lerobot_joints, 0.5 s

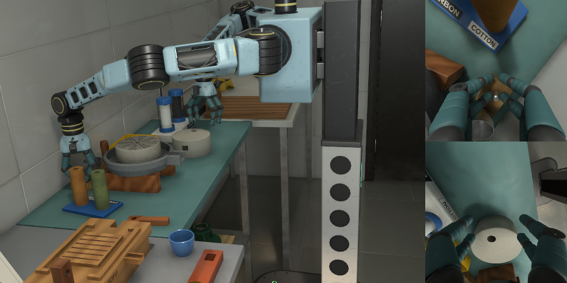R joints 103 46 -116 127 -94 67 98, 364 -117 892, 3 8 -100, -95 31 0, 76, tips 19 -46 131, 19 46 131, -19 46 131, -19 -46 131. L joints 92 32 -120 53 -70 68 46, 601 304 844, 0 0 -100, 87 49 0, 7, tips 19 12 131, 19 -11 131, -19 -13 131, -19 13 131. Torso joints 687. Base. Camera -179 1368 1367, 31 -89 -33, -95 -31 -7
{"right_j1.pos": 102.8, "right_j2.pos": 45.7, "right_j3.pos": -115.6, "right_j4.pos": 127.4, "right_j5.pos": -93.6, "right_j6.pos": 66.6, "right_j7.pos": 98.4, "right_grip.pos": 68, "right_thumb_x.pos": 18.6, "right_thumb_y.pos": -45.9, "right_thumb_z.pos": 131.1, "right_index_x.pos": 18.6, "right_index_y.pos": 46.0, "right_index_z.pos": 131.3, "right_middle_x.pos": -18.6, "right_middle_y.pos": 45.7, "right_middle_z.pos": 131.4, "right_ring_x.pos": -18.6, "right_ring_y.pos": -45.8, "right_ring_z.pos": 131.4, "left_j1.pos": 91.8, "left_j2.pos": 31.9, "left_j3.pos": -119.7, "left_j4.pos": 52.7, "left_j5.pos": -70.5, "left_j6.pos": 68.2, "left_j7.pos": 46.3, "left_grip.pos": 6, "left_thumb_x.pos": 18.6, "left_thumb_y.pos": 11.6, "left_thumb_z.pos": 131.1, "left_index_x.pos": 18.6, "left_index_y.pos": -11.3, "left_index_z.pos": 130.9, "left_middle_x.pos": -18.6, "left_middle_y.pos": -13.3, "left_middle_z.pos": 131.4, "left_ring_x.pos": -18.6, "left_ring_y.pos": 13.1, "left_ring_z.pos": 131.4, "t1.pos": 687.4, "forward.pos": 0.0, "left.pos": 0.0, "turn_left.pos": 0.0}

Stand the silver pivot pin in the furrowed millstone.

{"right_j1.pos": 102.8, "right_j2.pos": 45.8, "right_j3.pos": -115.6, "right_j4.pos": 127.5, "right_j5.pos": -93.6, "right_j6.pos": 66.6, "right_j7.pos": 98.5, "right_grip.pos": 68, "right_thumb_x.pos": 18.6, "right_thumb_y.pos": -45.9, "right_thumb_z.pos": 131.0, "right_index_x.pos": 18.6, "right_index_y.pos": 46.4, "right_index_z.pos": 131.3, "right_middle_x.pos": -18.6, "right_middle_y.pos": 46.1, "right_middle_z.pos": 131.3, "right_ring_x.pos": -18.6, "right_ring_y.pos": -46.2, "right_ring_z.pos": 131.4, "left_j1.pos": 100.1, "left_j2.pos": 37.2, "left_j3.pos": -119.9, "left_j4.pos": 63.9, "left_j5.pos": -71.5, "left_j6.pos": 72.4, "left_j7.pos": 51.8, "left_grip.pos": 6, "left_thumb_x.pos": 18.6, "left_thumb_y.pos": 11.8, "left_thumb_z.pos": 131.2, "left_index_x.pos": 18.6, "left_index_y.pos": -11.7, "left_index_z.pos": 131.0, "left_middle_x.pos": -18.6, "left_middle_y.pos": -10.6, "left_middle_z.pos": 130.5, "left_ring_x.pos": -18.6, "left_ring_y.pos": 11.6, "left_ring_z.pos": 130.9, "t1.pos": 687.2, "forward.pos": -0.1, "left.pos": 0.1, "turn_left.pos": 0.0}
